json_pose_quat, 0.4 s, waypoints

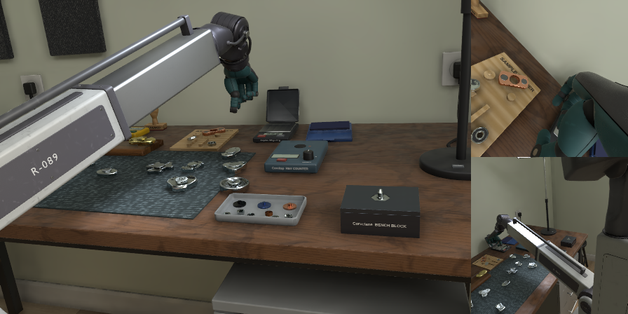R 844 -31 76, -8 -2 -100, 93 36 -8, 22, tips 17 20 105, 17 76 105, 6 36 87, -9 32 78, -18 32 70. Base. Camera -171 -635 348, 81 50 -31, 49 -86 -10
{"arm": {"position": [0.844, -0.031, 0.076], "rotation": [0.024, -0.565, -0.824, 0.031], "gripper": 0.022, "thumb": [0.017, 0.020, 0.105], "index": [0.017, 0.076, 0.105], "middle": [0.006, 0.036, 0.087], "ring": [-0.009, 0.032, 0.078], "little": [-0.018, 0.032, 0.070]}, "base": [0.000, 0.000, 0.000]}

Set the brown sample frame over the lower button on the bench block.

{"arm": {"position": [0.870, 0.039, 0.069], "rotation": [0.010, -0.377, -0.926, 0.008], "thumb": [0.017, 0.019, 0.105], "little": [-0.018, 0.032, 0.071]}}
